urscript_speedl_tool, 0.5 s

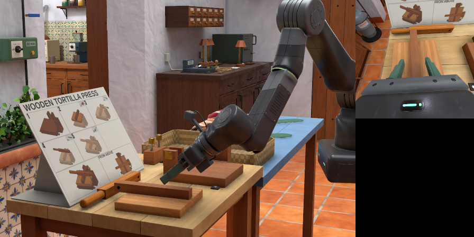R -21 387 1371, -70 66 27, 36 0 93, 56. Base. Camera 468, 0 17 99, 100 0 0

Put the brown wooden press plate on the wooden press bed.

speedl(in_tool([-0.018, 0.004, 0.076, 0.03, 0.01, -0.01]), a=5)
rq_move(124)
set_base([0.000, 0.000, 0.000])
